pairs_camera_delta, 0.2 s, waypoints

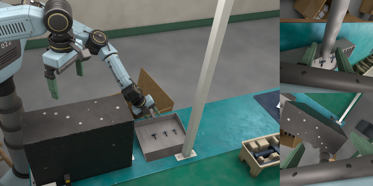R -209 -30 811, -5 76 65, -42 57 -70, 110. L 71 120 1430, 55 58 60, 80 -57 -18, 45. Camera 1060, 5 -76 -65

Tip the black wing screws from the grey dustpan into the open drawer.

R: position x=+4 y=+2 z=+1 rotation rx=+0.0 ry=-0.1 rz=+0.1 | L: position x=+5 y=+8 z=+8 rotation rx=-0.1 ry=-0.5 rz=+0.5 grip=-1
